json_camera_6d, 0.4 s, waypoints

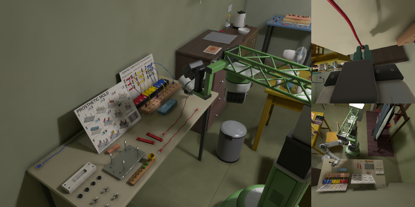R 280 -84 1925, 33 33 89, -83 -36 44, 11. Base. Camera 1086, -1 -82 -57
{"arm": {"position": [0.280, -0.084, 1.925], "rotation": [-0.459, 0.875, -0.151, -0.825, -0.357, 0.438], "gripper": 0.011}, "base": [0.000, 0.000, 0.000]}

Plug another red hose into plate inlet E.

{"arm": {"position": [0.220, -0.122, 1.911], "rotation": [-0.783, 0.543, -0.305, -0.593, -0.502, 0.629], "gripper": 0.000}, "base": [0.000, 0.000, 0.000]}
